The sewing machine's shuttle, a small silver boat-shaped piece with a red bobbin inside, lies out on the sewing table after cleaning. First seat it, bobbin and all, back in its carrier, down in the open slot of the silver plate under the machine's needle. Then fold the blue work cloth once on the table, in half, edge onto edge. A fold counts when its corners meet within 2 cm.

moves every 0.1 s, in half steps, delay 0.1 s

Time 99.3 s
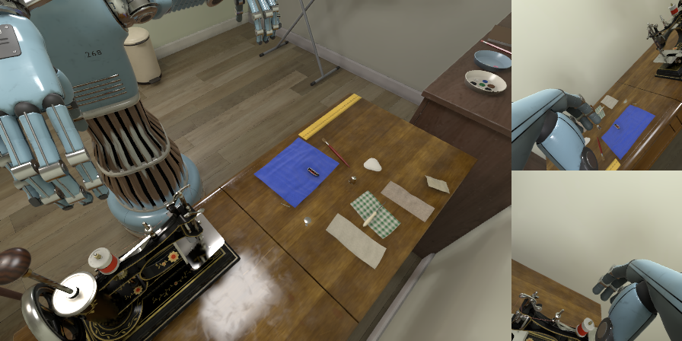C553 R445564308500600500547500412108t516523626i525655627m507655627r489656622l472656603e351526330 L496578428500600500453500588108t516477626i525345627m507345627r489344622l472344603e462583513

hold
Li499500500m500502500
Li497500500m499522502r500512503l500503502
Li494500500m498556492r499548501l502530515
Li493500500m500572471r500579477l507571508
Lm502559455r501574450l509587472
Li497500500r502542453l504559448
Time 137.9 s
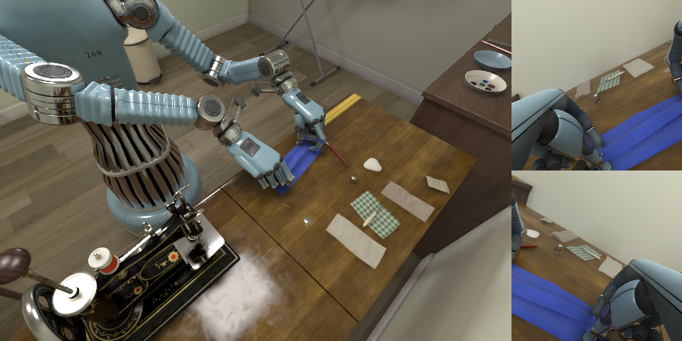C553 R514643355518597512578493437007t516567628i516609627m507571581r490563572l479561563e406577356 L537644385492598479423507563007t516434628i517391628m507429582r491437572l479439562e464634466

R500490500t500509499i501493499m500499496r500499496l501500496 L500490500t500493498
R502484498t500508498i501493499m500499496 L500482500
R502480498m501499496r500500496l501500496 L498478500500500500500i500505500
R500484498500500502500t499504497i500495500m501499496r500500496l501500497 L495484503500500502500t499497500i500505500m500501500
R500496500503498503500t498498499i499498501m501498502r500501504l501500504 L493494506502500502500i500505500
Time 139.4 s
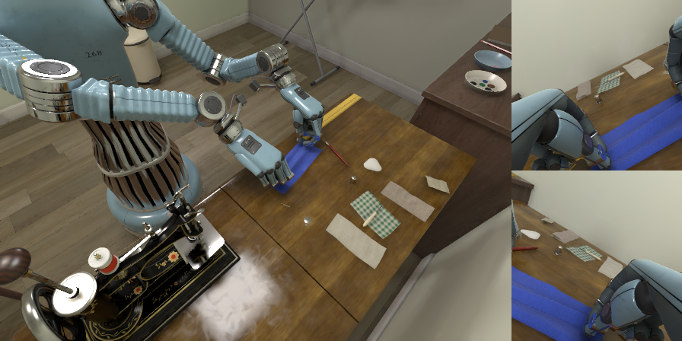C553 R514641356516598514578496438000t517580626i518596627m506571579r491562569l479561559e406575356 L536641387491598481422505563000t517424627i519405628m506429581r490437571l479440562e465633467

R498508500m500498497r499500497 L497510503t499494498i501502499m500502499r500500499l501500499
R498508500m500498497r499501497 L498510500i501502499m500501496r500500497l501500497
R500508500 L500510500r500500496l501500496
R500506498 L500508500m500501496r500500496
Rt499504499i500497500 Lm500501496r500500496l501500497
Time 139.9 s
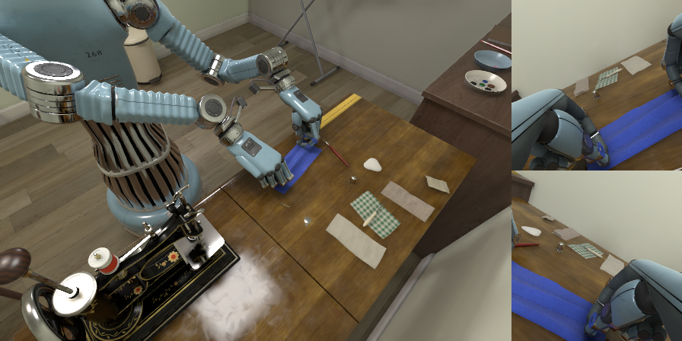C553 R514644355516598514578496438000t517581626i519596627m506571578r491563565l479561557e406576356 L535644387490598481422504563000t517421626i520406627m506429580r490437568l479439559e464634468

R498500500t499506498i500495499m500499496r500501497l501500498 Lt499496498i500504499
Rt499507498i500494499r500500496l500500497 Lt499493498i500506498m500501496r500500497l501499497
Rt500508497i501493498m501499496l500500497 Li500507498r500500496l501500497
Rt500508497m501499496r499500497l500500497 Lm501501496l501500497
Ri500493499r499501497l500501497 Lr499500496l500500497
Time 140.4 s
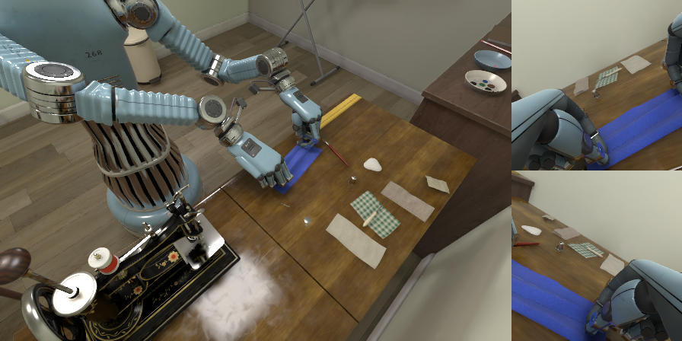C553 R514644355516598514578496438000t517582625i520594627m506572577r491563561l479561554e406577356 L535644387490598481422504563000t517419626i519407627m506429579r491438563l479439555e463634468

Rm501499496 Lm501501496l500499497
R500500500m501499497 Li500505499m501501497l500500498
R503500497503502503500t499502499i500499499m501498499r500500502l501500502 L503500495503500503500t499498499i499500500m501502498r500500502l501500502
R507500494t499495501i499506500m501498501r500500505l502499508 L507500494505500505500t499502499i498493500m501502500r500499508l502502505
R509502494503500503500t499493501i498510500m501499501r500500510l502498509 L509500494t499506500i498489500m501503503r500500507l501501509
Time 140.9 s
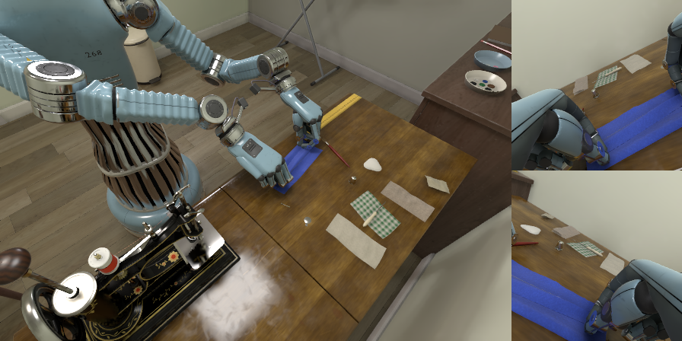C553 R514644355515598515578498437000t518582626i519595627m506571577r490563560l478562553e407577357 L536644387488598482422502563000t518419626i518406627m506429579r490438562l479439554e464634467

R505500495503498503500t498492501i498510501m501499502l501499505 L505500495503500503500m500501501
R503500495503500503500t497492501i498508501r500501505l500500502 L503500495t497507501i498493500m500500501r500500503l501500505
R503502495t497494500i498506500r500500503l501500502 L503502497i499496501m500500501r500500503l501499502
Rt498496501i499500500m500499502r500500503l501500503 Li499497501
Rt500501499i501494500m500499500r499500500l501500501 Lr500499502
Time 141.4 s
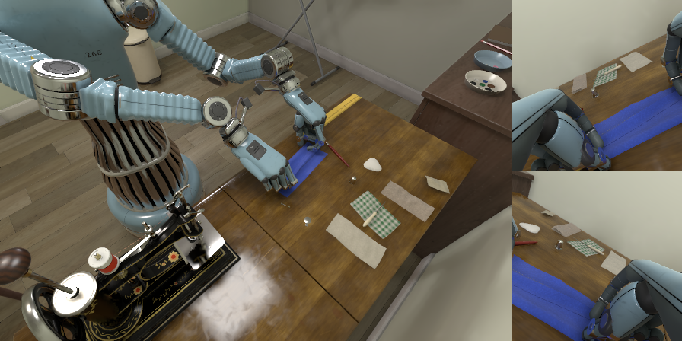C553 R516644354512598517578501437000t516573626i517605627m507570579r491563570l479561561e408577359 L537644386487598484422500563000t517426626i517395627m507431581r491438570l479440562e467632465

Rt500503499i501493500m500499496r500500496l501500496 L500502500
Rl501500496 Ll501500500
Rm500499496r500500496l501500496
Rm500499496r500500497l501501497
Rm500499498l501500499
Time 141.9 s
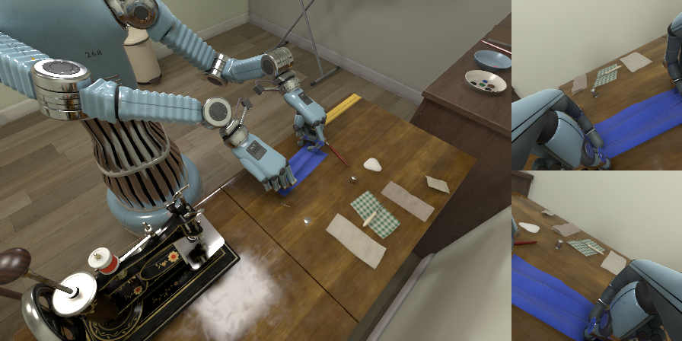C553 R516644354512598517578501437000t517575626i518598627m507569576r491563566l479561558e408577360 L537644386487598484422500563000t517427626i517395627m507431581r491437571l479439563e467632465

R500500500t500502500i500498500m500499500r500501500l501500501 L500500500t499495500i500504500
R500492500t500504499i501496500m500499500r499501499l501500500 L500490500t499494500
R500484500t500506498i501494499m500499496r499501497l500501498 L502482500i501505500
R500480498497500497500t500507498i501494498r499500496l500500497 L503480495498500498500t500499499i501505500
R500484498495500495500t500506499i501495499m500499496r500500496l500500497 L503486493495500495500i500505500
R499494496492500490500m500500496r500500496l500500497 L505494493494500493500t499500499i500505500
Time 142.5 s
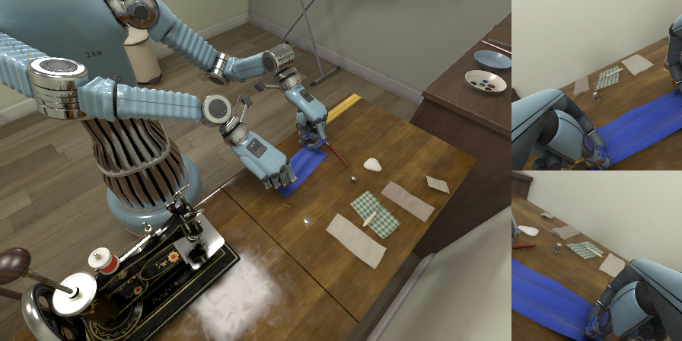C553 R516641354513598516578500437000t517578625i519593626m507569573r490563563l479562555e408576359 L538641385487598484422500563000t517425627i517399627m507429581r491437571l479439563e468631465

R499500496492500490500t499502501i500498502m500499509r500500510l501499508 L503498495496500493500i500505500
Ri499498502r500500511 Lt499495500i501505500
Rt499498500 Li501505500
Rt499503499i500502500
R498502500500500498500t498506498i500500499 L500502498498500498500t499499499m499502500
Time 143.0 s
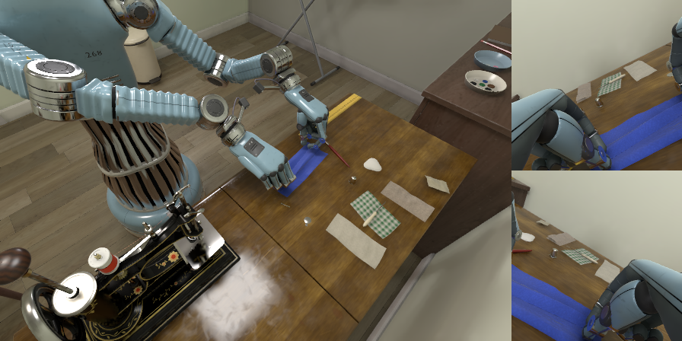C553 R516641353519598512578493437000t518575628i518592628m507572575r491563571l479560562e407576357 L539640384491598481422505563000t517425627i518404628m507429582r491437571l479439563e467632465

R498506500497500497500t498508498i500499499m500497503r500500497l501500498 L501504496497500497500t499495499
R500508498t498507498i500498499m500496500r500500496l501500496 L503506497497500497500t499494498i501503499m499502498r500500498l501500498
R500506500i501498499 L503508497497500497500i501502499m500501496r500500496l501500496
R500506500m499496500r500500496l501500497 L502510498t499495498i501502499m500501496
R498508500i501499500m499496500l501500498 L498510500m500501496r499500497l500500497
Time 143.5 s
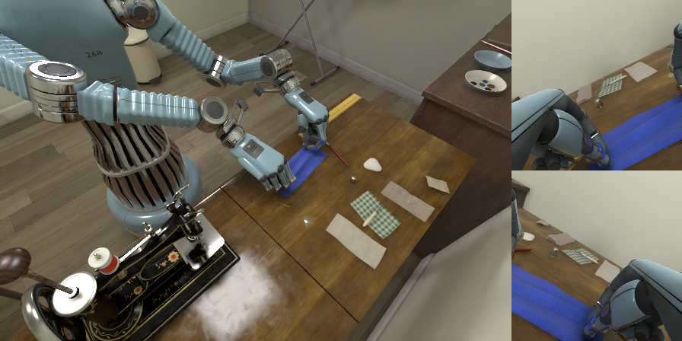C553 R516642353520597510577491437000t518578627i519592627m507572575r491563568l479561559e407577357 L539642383494597479423509563000t517421626i519407627m506429581r491437569l480439561e466634464

R498508500r499501497 L498510500t499497499m500501496r499499497l500500497
R500506500t499506498i501495499m500497499 L500508500
R500506500t499508497i501492498m501498498r499501497l500501498 L500506500m500501496
Rm501499497r500500496l501500497 Lt499495499i500505499r500499498l501500499
Ri499493498m501499496l500500497 Lt499493498i500507498m501501496r500500497l501500497
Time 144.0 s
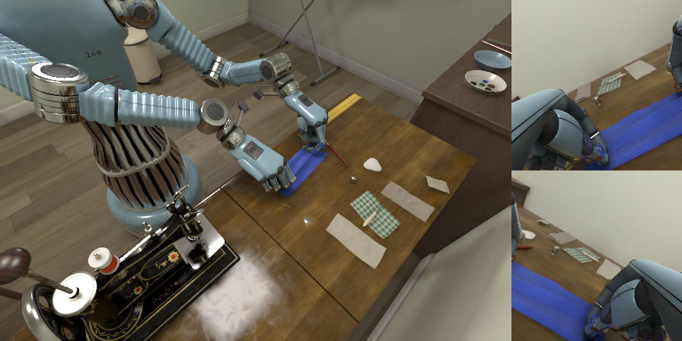C553 R516644353520597510577491437000t518579627i520591627m506572574r491563565l479561557e407578358 L539644383494597478423509563000t517420626i520407627m506429579r490437565l479439557e465634464

Rm501499496r500500496l500500497 Lm501501496r500500496
Ri500493498m501500497 Lm500501497l500500498
R503506495503500503500t499505498i501496498m501499499r499500500l501500500 L503504497503500503500t499496499i500503499m501501498r499500500l501500500
R507506492506500507500t499500500i500504500m501497504r500500503l501501503 L507504494506500507500t499501500i499496500m501502500r500500503l501501504
R508506492505500505500t498495500i498511500m500499504r500500509l501500506 L508504492506500507500t499505500i498490500m501502501r500500508
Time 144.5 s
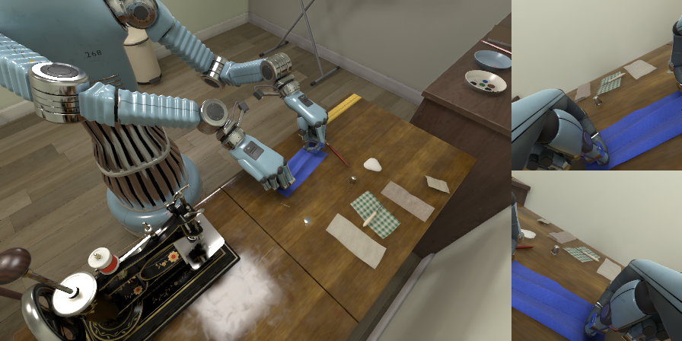C553 R516644353519598511578492437000t518580626i519591627m507572573r491563560l478562553e407578358 L539644383493598479422508563000t517419626i519408627m506429578r491437561l479438554e465634464

R507504496503500503500t498494500i498511500m500497507r500500506l501499504 L507504494503500505500t498506500i498490500m501502501l500500503
R504504499t497494500i498508500l500500503 L503504497t499500498r500499505l501500502
R502504500t497495500r500500503l500500502 Lt498505501i499499501m500502502r499499504l501500505
R500504500500500500500i499504501m501499504l501500502 L500502500t499503501i500504500m500502501r500499501l501500503
R500504500t496497499i499504501m501500503r500500503l501500502 Lt499499500i501508499m500502498r500500497l501500499
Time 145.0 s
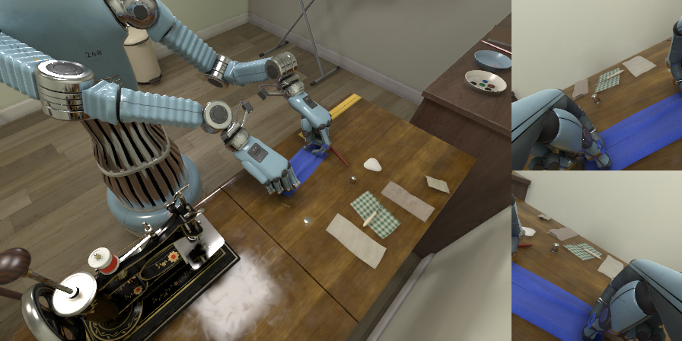C553 R518644352516598514578496437000t518574626i517601627m506569578r491562568l478561559e408579361 L541644382489598482422503563000t517426626i517398627m507429580r491437570l479439560e468632462

Rr500501502l501500502 Lt499494498i501511497m500501496l501500496
Rt496497500m500500502 Li501511498m501501496r500500496
Rt497499501l501500501 Lt498496498i501507500m501501496r499500496l501500497
Rt499500500l501499501 Lt497504501i498490502m501498501r499500503l500501504
Rt501504500i500497500m500500499r499500499l501499500 Lt496505501r500500503l500500505
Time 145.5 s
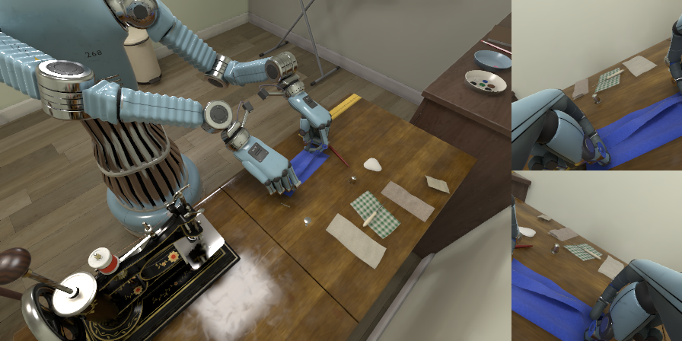C553 R518644352516598514578496437000t515572626i516605627m507569581r491563571l479561562e409579361 L541644382489598482422503563000t519421625i518408626m507434580r491437566l480439557e468632462

Rt502506499i501493499m500499496r499499496l501500497 Lt495506501
Rt501506498i501492498m500499496 Lt495506501m500498500r500499502
Rt501505499m500499496r500500496l501500496
Rm500499496r500500496l501500497 Lt496505501
Ri500500501m500499496r500500496l501500497 Lt496504501
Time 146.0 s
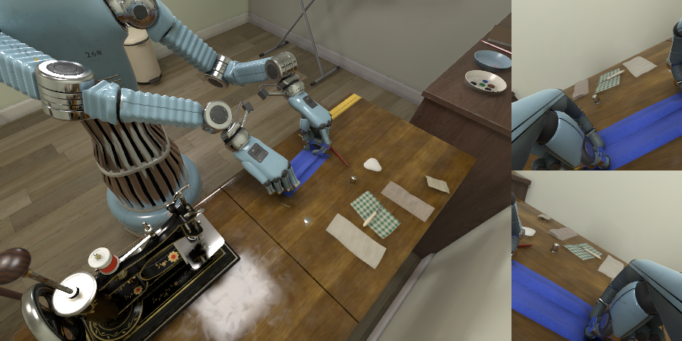C553 R518644352516598514578496437000t517577625i517599626m507569578r491562568l479561559e409579361 L541644382489598482422503563000t517425626i517397627m507432581r491437571l479439562e468632462

Rt499501501m500499496r500500496l500500497
Ri500501501m500499496r500501498
Rt499500500m500498498r499502499l501500500
Rm500497500r499502502l501500502e496518499
Rt499502499i500499500m500498500r499501502 L500506500t497504500i500497500
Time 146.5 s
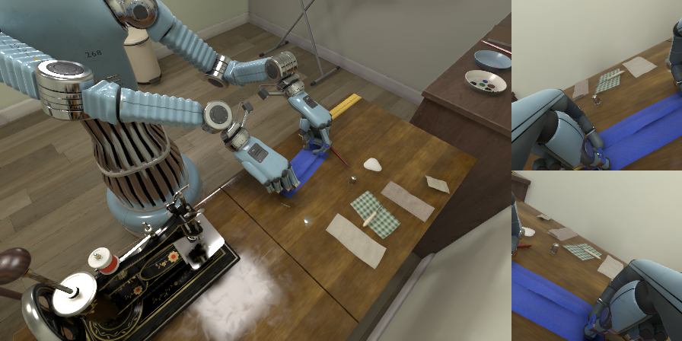C553 R518644351516598514578496437000t517578626i518600627m507571574r491562563l479561555e408579361 L541644382489598481422503563000t516427626i517397627m507431581r491437571l479439563e468632462

R502506498500500502500t499501500i499501500m500498501r500500502l501500502e497518503 Lt496511502i499486500
R503506497t499498501i499506500m500499502r500500503l501500502 L503506497502500502500t497516499
R505506495502500502500t499489501i499512500m500500503r500501504l500500502 L505508497t500509499
R505506495503500503500t498489501i499512500m500500503r500501504l500500502 L505508497503500503500t501502497i500497500
R505508497t499492499i499509500r500500503l501500502 L505506497t501499498
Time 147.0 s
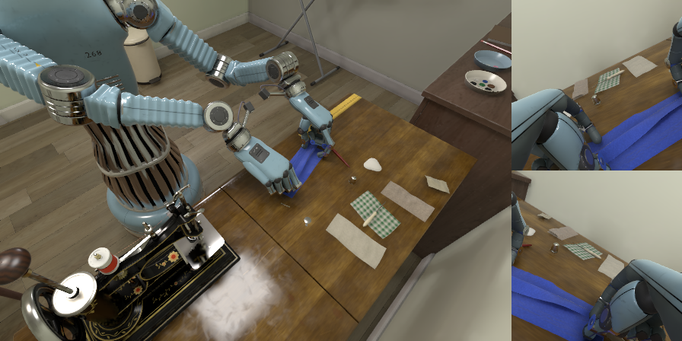C553 R518644351515598515578498437000t517575627i517605627m507570576r491563568l479561559e408582361 L541644381489598482422502563013t514437626i516384627m507431581r491437571l479439563e469632461

R505508497t499489499m500499504r500500502l501500502 L505506497t500503500
R503508497t500499498i500504501r500500502l501500502 L505506495t501502502
R503508497i500504501m500499503 L505504495502500502500t501502503i500498501
R503506497502500502500t500501499l501500501 L505504495t501499502i500497501
R502506498t500499502 L505508495t501500499
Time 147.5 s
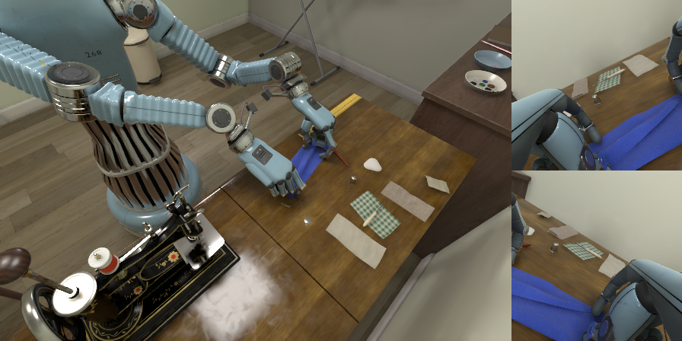C553 R520644350514598515578499437007t517567625i517612627m507569581r491563571l479561562e410582365 L543644380488598483422501563015t516439628i516384627m507431581r491437571l479439563e471631460

Rt499495503 L503510497t501496497i500500499
Rt499495501l501500501 L502508498t500498498
Rt500503497i499502501 Lt499498500i500506500m500501499r500500499l501500499
Rt499502497 Lt499497500i501510500m500501496r500500496l501500496
Rt499500498 Lt499498500i501508500
